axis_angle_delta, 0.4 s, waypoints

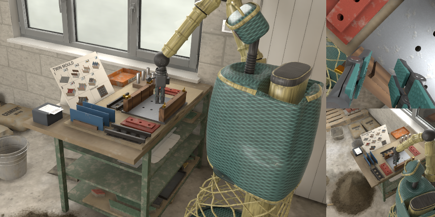R 561 -33 885, 0 0 -100, 66 -75 0, 40. Base. Camera -481 1338 1654, 54 -72 -43, -79 -61 5

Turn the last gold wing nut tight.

position: -5.5 -3.1 0.0; rotation: -0.78 -0.40 0.47 0.3; gripper: 4.0
base: 0.0 0.0 0.0
